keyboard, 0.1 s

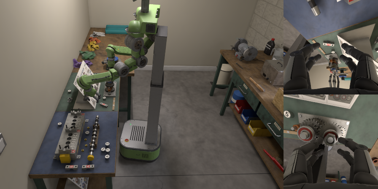R -242 1059 1800, 0 100 0, -22 0 98, 39, tips 19 -27 146, 18 27 147, -18 26 146, -18 -26 146. L -338 1051 1379, 13 91 40, -95 0 32, 55, tips 19 36 146, 18 -36 146, -18 -35 146, -18 35 147. Base. Camera 2023, 3 58 81, 100 -5 0

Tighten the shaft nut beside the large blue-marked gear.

R> w1 q3
